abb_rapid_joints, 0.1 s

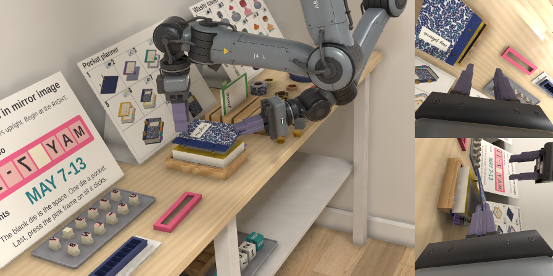R joints -9 11 -72 72 30 23 94, 245 127 81, 70 70 -12, 1 16 99, 2. L joints -20 1 3 122 10 -102 13, 309 282 161, 0 0 -100, -43 90 0, 42. Torso joints 691. Base. Camera -454 1442 770, 47 -77 -43, -87 -48 -9
T_ROB_R: MoveAbsJ [-9.3,11.4,-72.1,72.3,30.3,23.3,94.5], vmax, fine, tool0;
T_ROB_R: g_MoveTo 2.0;
T_ROB_L: MoveAbsJ [-20.4,0.6,3.5,122.2,9.5,-101.9,13.1], vmax, fine, tool0;
T_ROB_L: g_MoveTo 42.0;
Set_torso [690.9];
Set_base [0.0,0.0,0.0];

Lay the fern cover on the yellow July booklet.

T_ROB_R: MoveAbsJ [-9.1,9.9,-71.8,70.3,30.1,24.3,94.8], vmax, fine, tool0;
T_ROB_R: g_MoveTo 0.1;
Set_base [-0.1,0.2,0.0];
